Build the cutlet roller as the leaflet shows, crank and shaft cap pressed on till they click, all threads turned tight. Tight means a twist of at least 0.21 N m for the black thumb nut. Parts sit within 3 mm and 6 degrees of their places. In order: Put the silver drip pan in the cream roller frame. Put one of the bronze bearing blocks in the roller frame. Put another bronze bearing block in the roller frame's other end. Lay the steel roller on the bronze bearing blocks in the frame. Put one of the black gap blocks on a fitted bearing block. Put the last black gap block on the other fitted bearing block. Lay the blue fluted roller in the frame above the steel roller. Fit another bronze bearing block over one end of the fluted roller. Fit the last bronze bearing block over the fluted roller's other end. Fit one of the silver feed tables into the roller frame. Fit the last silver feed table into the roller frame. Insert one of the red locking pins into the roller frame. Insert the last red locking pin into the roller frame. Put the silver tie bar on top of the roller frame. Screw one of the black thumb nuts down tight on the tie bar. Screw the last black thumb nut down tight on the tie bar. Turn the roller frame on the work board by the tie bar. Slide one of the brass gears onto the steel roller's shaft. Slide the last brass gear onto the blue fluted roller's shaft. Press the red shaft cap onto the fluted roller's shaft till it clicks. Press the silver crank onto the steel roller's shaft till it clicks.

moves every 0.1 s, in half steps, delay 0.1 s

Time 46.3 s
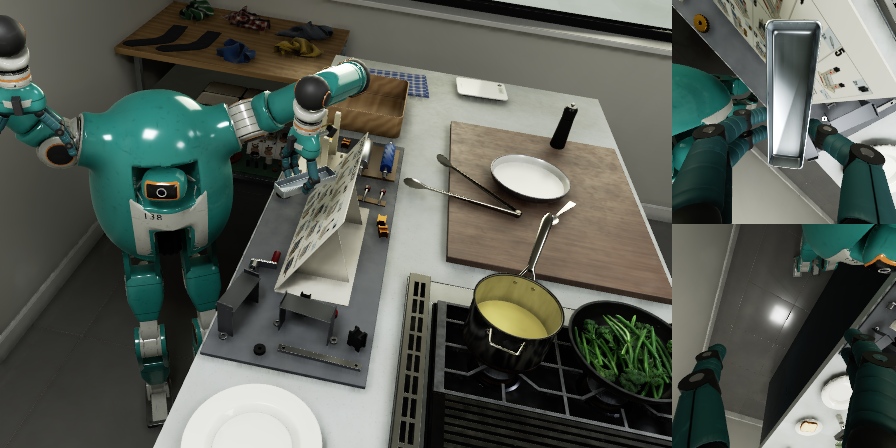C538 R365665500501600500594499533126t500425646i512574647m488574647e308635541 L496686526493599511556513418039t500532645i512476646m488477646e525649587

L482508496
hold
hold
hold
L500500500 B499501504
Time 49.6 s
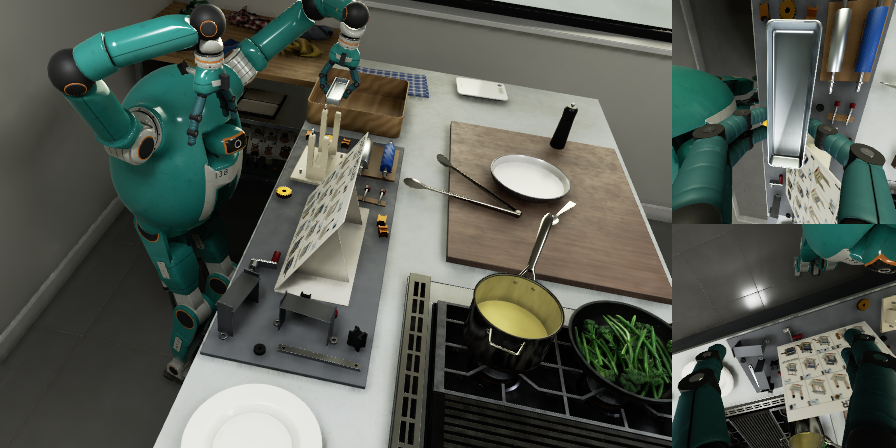C538 R447665543501600501543499590126t500425646i512574647m488574647e378635531 L519687651486599503597514479039t500532645i512476646m488477646e499648716

hold
hold
hold
hold
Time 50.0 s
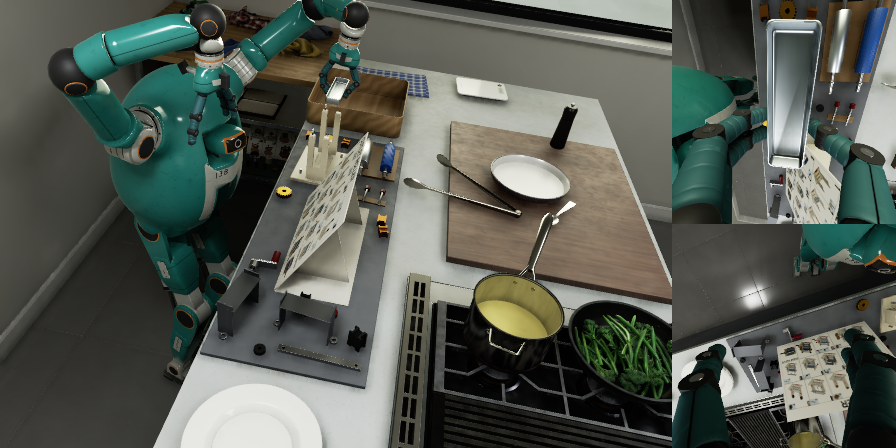C538 R447665543501600501543499590126t500425646i512574647m488574647e378635531 L519687652486599503597514479039t500532645i512476646m488477646e499648716

L497510501
L493524502
L486546503
L481560506
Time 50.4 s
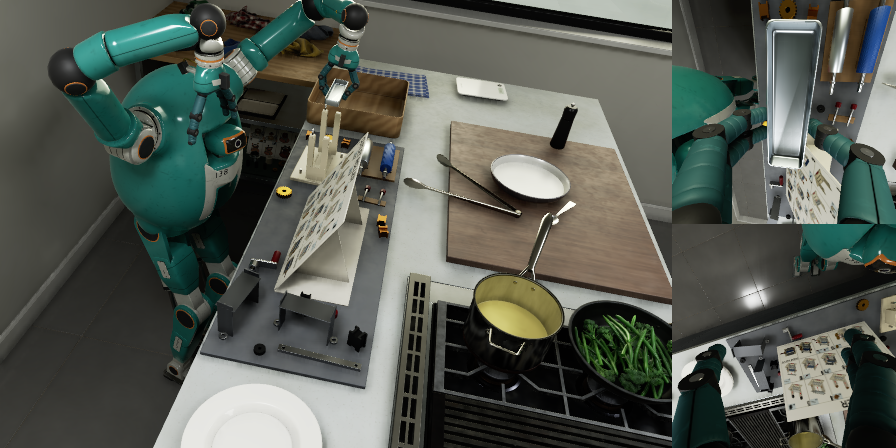C538 R447665543501600501543499590126t500425646i512574647m488574647e378635531 L518690652486599503597514479039t500532645i512476646m488477646e499649717

L480566508500502500500
L481566506
L486550503
L490530503
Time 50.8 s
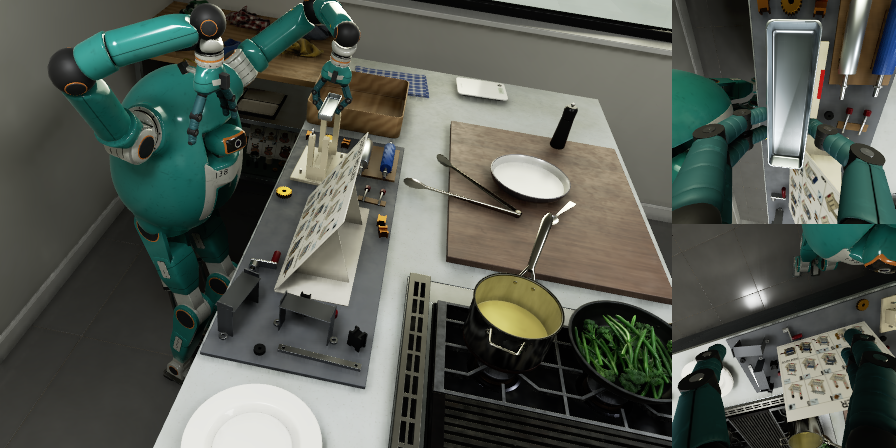C538 R447665543501600501543499590126t500425646i512574647m488574647e378635531 L514704653487599503597514478039t500532645i512476646m488477646e500653721

L495512502
L497504501
L500502500
hold
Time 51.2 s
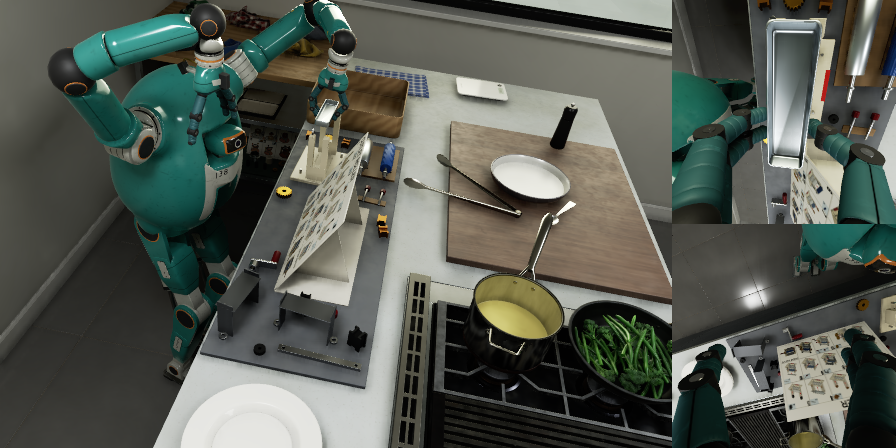C538 R447665543501600501543499590126t500425646i512574647m488574647e378635531 L513708654487599503597514478039t500532645i512476646m488477646e500655722

hold
hold
hold
L498504499
L499508497499500497500
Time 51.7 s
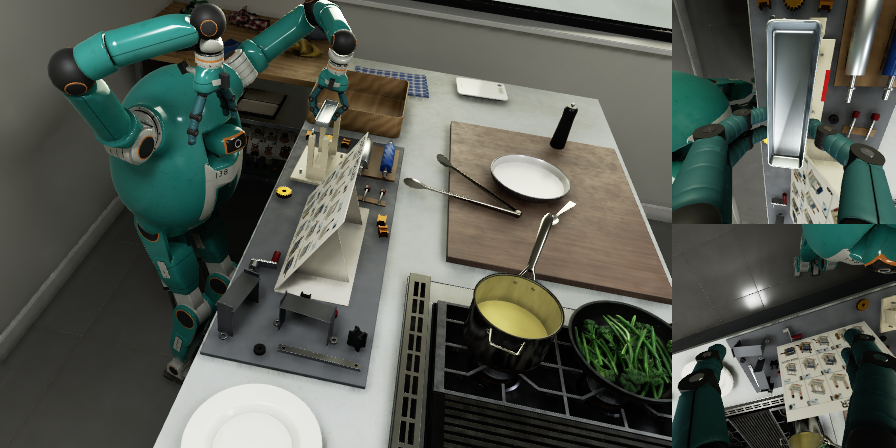C538 R447665543501600501543499590126t500425646i512574647m488574647e378635531 L513708654487599503597514478039t500532645i512476646m488477646e500655722

L499514497500502496500
L500518500
L500516500
L500510500
